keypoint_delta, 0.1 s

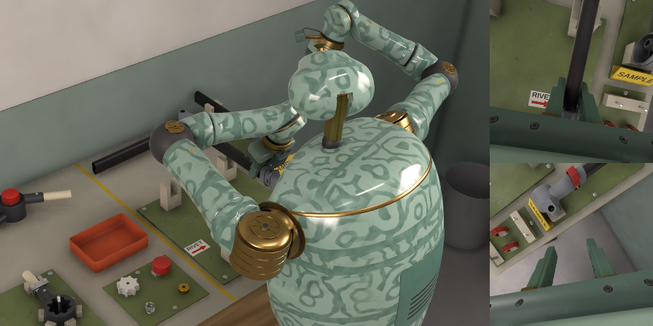R 220 1064 1812, -31 94 -11, -36 -1 93, 45. L 88 1157 1572, -25 92 30, 75 -1 67, 19. Base. Camera 1249, 3 59 81, 100 -5 0

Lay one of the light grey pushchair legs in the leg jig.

R500500500 L500505499486501488514500514 B500500500
